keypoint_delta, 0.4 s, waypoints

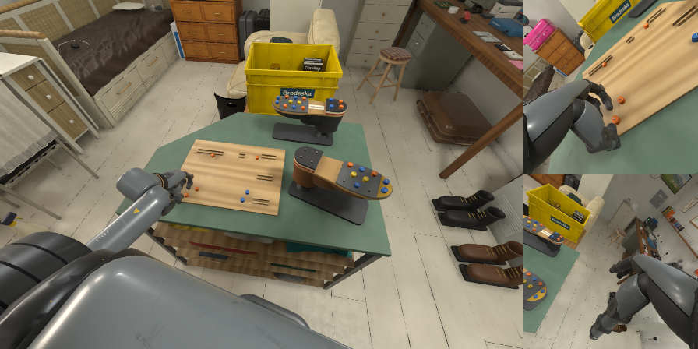R 477 85 230, 0 100 0, 36 0 93, 96, tips 17 -13 122, 29 106 123, 6 107 125, -18 107 121. L -272 606 381, 0 100 0, -15 0 -99, 14, tips 17 -25 107, 26 -67 109, 6 -44 75, -13 -40 67. Base. Head 21 53. Camera 1367, 0 79 61, 100 0 0

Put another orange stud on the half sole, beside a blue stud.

R500500500 L502520499500499496502499505t500500500i500500500m500500500r500500500 B500500500
